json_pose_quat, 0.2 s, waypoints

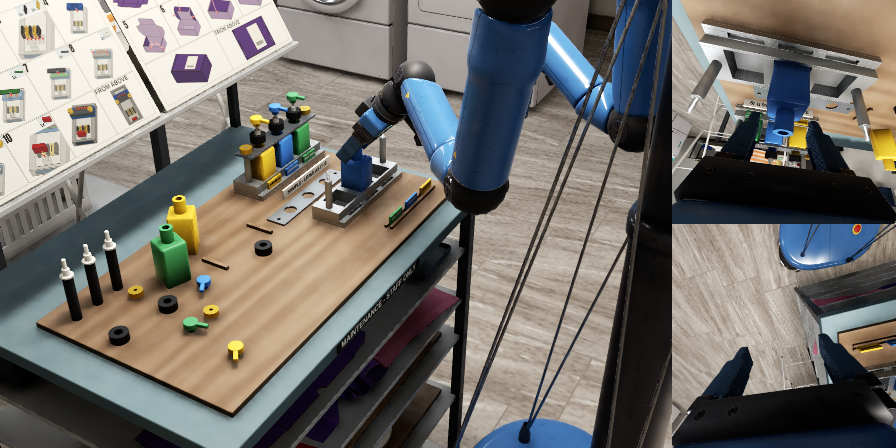R 327 -304 134, 7 -1 -100, -2 100 -1, 90. L 532 -23 127, 61 6 -79, -10 100 0, 64. Base. Camera -419 1220 941, 53 -66 -54, -79 -61 -3
{"right": {"position": [0.327, -0.304, 0.134], "rotation": [0.035, -0.010, 0.999, -0.006], "gripper": 0.090}, "left": {"position": [0.532, -0.023, 0.127], "rotation": [0.322, -0.047, 0.945, 0.016], "gripper": 0.064}, "base": [0.000, 0.000, 0.000]}

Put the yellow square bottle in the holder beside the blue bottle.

{"right": {"position": [0.350, -0.249, 0.122], "rotation": [0.053, -0.025, 0.998, 0.005], "gripper": 0.056}, "left": {"position": [0.544, 0.001, 0.172], "rotation": [0.302, -0.068, 0.951, 0.013], "gripper": 0.070}}
